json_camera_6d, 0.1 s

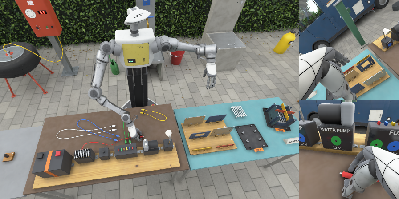R -75 333 1399, 54 51 67, 2 79 -62, 11, tips 17 31 122, 18 70 124, 7 47 80, -11 43 72. L 434 -141 1214, -1 61 79, -13 -79 61, 104, tips 9 10 133, 25 -112 135, 6 -113 135, -11 -113 131. Base. Camera 2114, 1 -61 -79
{"right": {"position": [-0.075, 0.333, 1.399], "rotation": [0.843, -0.346, -0.412, 0.021, 0.787, -0.617], "gripper": 0.011, "thumb": [0.017, 0.031, 0.122], "index": [0.018, 0.070, 0.124], "middle": [0.007, 0.047, 0.080], "ring": [-0.011, 0.043, 0.072]}, "left": {"position": [0.434, -0.141, 1.214], "rotation": [-0.992, 0.096, -0.083, -0.127, -0.785, 0.606], "gripper": 0.104, "thumb": [0.009, 0.010, 0.133], "index": [0.025, -0.112, 0.135], "middle": [0.006, -0.113, 0.135], "ring": [-0.011, -0.113, 0.131]}, "base": [0.000, 0.000, 0.000]}

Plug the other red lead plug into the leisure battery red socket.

{"right": {"position": [-0.076, 0.335, 1.401], "rotation": [0.845, -0.342, -0.412, 0.019, 0.788, -0.615], "gripper": 0.010, "thumb": [0.017, 0.032, 0.122], "index": [0.018, 0.068, 0.124], "middle": [0.007, 0.047, 0.079], "ring": [-0.011, 0.044, 0.071]}, "left": {"position": [0.435, -0.139, 1.214], "rotation": [-0.992, 0.095, -0.084, -0.127, -0.786, 0.605], "gripper": 0.104, "thumb": [0.009, 0.010, 0.133], "index": [0.025, -0.112, 0.135], "middle": [0.006, -0.113, 0.135], "ring": [-0.011, -0.113, 0.131]}, "base": [0.000, 0.000, 0.000]}
